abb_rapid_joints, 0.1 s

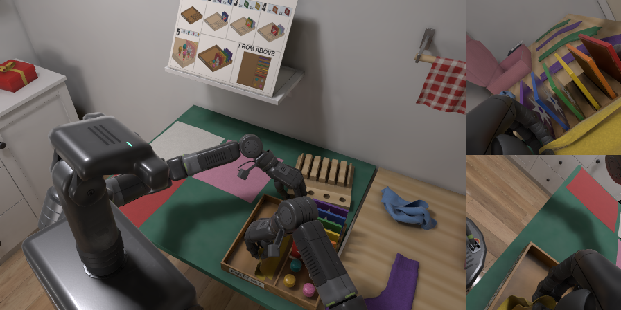R joints 60 27 -61 107 82 -86 -37, 373 -29 86, 4 -13 -99, -30 94 -14, 0, tips 16 44 122, 21 57 125, 4 55 124, -13 52 122, -28 54 109. L joints 59 22 -49 72 86 -61 -45, 582 33 84, 8 -25 -96, -29 92 -26, 0, tips 16 -43 122, 21 -58 125, 3 -58 125, -12 -53 122, -28 -55 109. Torso joints 263. Base. Camera -54 -386 956, 51 54 -67, 71 -70 -3
T_ROB_R: MoveAbsJ [60.3,27.4,-60.6,107.4,82.3,-86.1,-37.1], vmax, fine, tool0;
T_ROB_R: g_MoveTo 0.0;
T_ROB_R: Set_thumb [15.9,44.3,121.8];
T_ROB_R: Set_index [21.2,56.6,124.6];
T_ROB_R: Set_middle [4.2,54.9,124.2];
T_ROB_R: Set_ring [-12.5,52.1,122.0];
T_ROB_R: Set_little [-27.6,53.8,109.1];
T_ROB_L: MoveAbsJ [59.3,22.4,-48.6,71.6,85.7,-61.3,-44.8], vmax, fine, tool0;
T_ROB_L: g_MoveTo 0.0;
T_ROB_L: Set_thumb [15.8,-43.0,122.0];
T_ROB_L: Set_index [21.3,-58.0,124.9];
T_ROB_L: Set_middle [3.5,-57.7,124.5];
T_ROB_L: Set_ring [-12.3,-53.1,121.5];
T_ROB_L: Set_little [-28.0,-54.8,108.9];
Set_torso [262.9];
Set_base [0.0,0.0,0.0];

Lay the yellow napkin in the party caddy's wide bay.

T_ROB_R: MoveAbsJ [59.8,26.4,-61.3,107.0,81.2,-85.5,-36.7], vmax, fine, tool0;
T_ROB_R: Set_thumb [17.7,57.1,116.0];
T_ROB_R: Set_index [20.0,47.1,120.8];
T_ROB_R: Set_middle [4.4,52.5,123.1];
T_ROB_R: Set_ring [-12.5,52.9,122.0];
T_ROB_R: Set_little [-27.5,53.7,109.1];
T_ROB_L: MoveAbsJ [58.7,23.0,-48.5,71.8,85.7,-61.3,-45.5], vmax, fine, tool0;
T_ROB_L: Set_thumb [17.4,-56.3,116.1];
T_ROB_L: Set_index [20.6,-47.8,120.9];
T_ROB_L: Set_middle [3.9,-53.0,122.5];
T_ROB_L: Set_little [-27.9,-54.8,108.9];
Set_base [0.0,-0.1,0.0];
